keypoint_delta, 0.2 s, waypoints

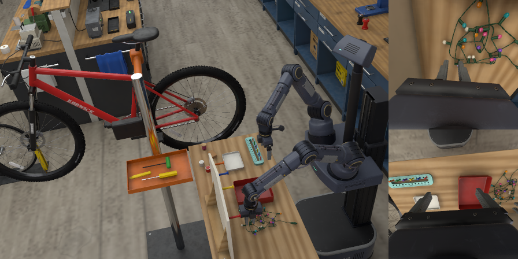R 191 1575 1664, 0 100 0, 15 0 -99, 110. L 59 1721 1306, -7 100 -1, 98 7 19, 24. Camera 1796, -8 63 77, 99 13 0

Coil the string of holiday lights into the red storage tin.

R500500500500500500500500500 L491512505499499499509501501
